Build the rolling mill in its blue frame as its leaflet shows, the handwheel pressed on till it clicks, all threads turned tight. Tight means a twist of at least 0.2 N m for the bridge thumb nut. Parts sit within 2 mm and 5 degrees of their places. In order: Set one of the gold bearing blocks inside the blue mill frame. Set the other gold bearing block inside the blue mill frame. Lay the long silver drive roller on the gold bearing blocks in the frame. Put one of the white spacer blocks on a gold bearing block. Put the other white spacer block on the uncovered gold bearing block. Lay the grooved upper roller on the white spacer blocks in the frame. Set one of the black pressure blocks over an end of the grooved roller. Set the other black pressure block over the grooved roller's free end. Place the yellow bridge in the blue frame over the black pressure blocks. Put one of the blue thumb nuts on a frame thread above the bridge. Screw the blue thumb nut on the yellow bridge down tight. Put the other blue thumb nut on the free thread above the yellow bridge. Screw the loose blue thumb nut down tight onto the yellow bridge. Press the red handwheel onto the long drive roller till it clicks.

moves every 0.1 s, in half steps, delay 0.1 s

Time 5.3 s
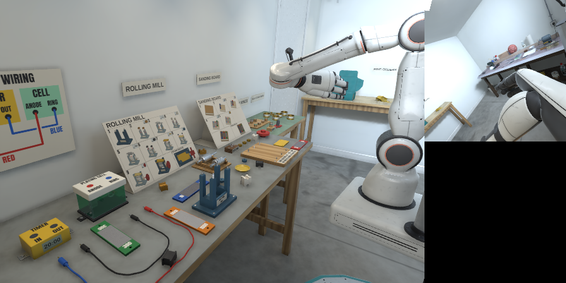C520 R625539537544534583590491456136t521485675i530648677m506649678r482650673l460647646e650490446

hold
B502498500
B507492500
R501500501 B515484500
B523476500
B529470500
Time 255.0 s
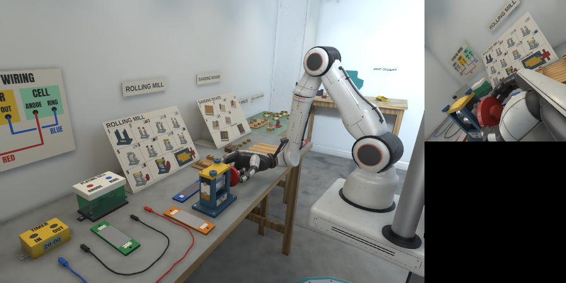C520 R520616471441521422419486557071t522520677i534612678m508612678r485561579l469559572e599512485

R512498511t501499500i500502500m500502500l501500500
R521498527t501498500i500502500m500502500l501500500
R530496540t500494500i500506500m500505500r500499502l501499501
R534488545t500490500i500511500m501510500r500500505l500500504
R535462546t499489500i500513500m501513500r500498505l500499505
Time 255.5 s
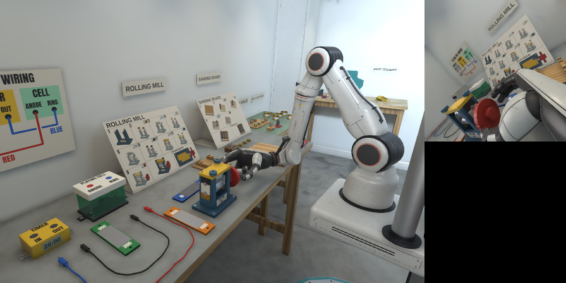C520 R523615475442521421419485556076t522517677i534615678m508615678r485561579l469559572e603512487

R534436545t499493500i500508500m500508500r500497509l502496506
R526420533i500502500m500502500l501497507
R518418521r500501505l501499505
R510432512t500501500r500500503l500501504
R505454506t500501500r500500503l501500502
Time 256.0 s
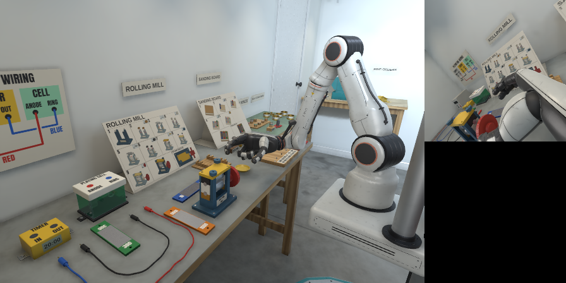C520 R532599486442521422419486556100t521506677i534627678m509627678r485558590l469555582e616502479

R501478502i500499500
Rr500499502
R500498500
hold
R502498499500500500500
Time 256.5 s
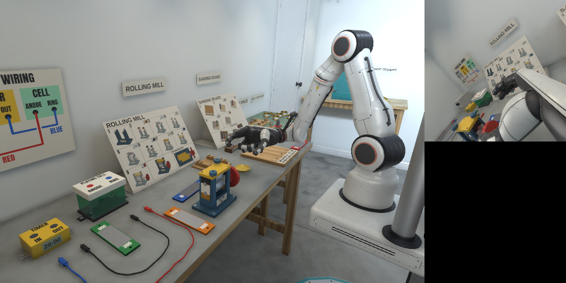C520 R532593487442521421418486556098t521507677i534626678m509626678r486557594l470555584e618499475

hold
hold
hold
hold
hold
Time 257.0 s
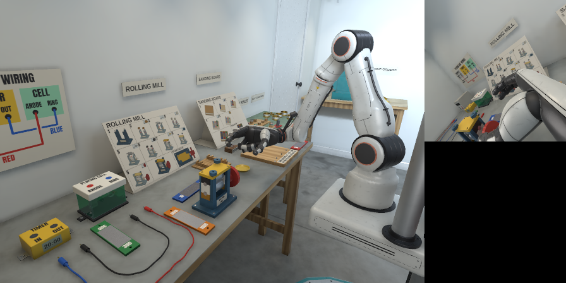C520 R532593487442521421418486556098t521507677i534626678m509626678r486557594l470555584e618499475

hold
hold
hold
hold
hold
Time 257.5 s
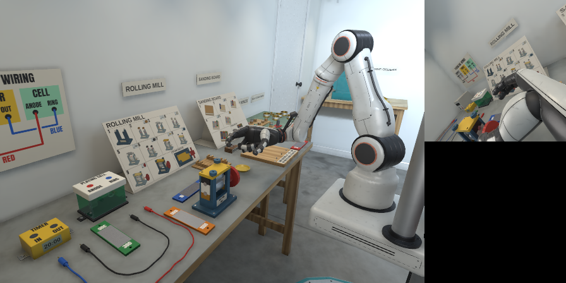C520 R532593487442521421418486556098t521507677i534626678m509626678r486557594l470555584e618499475

done
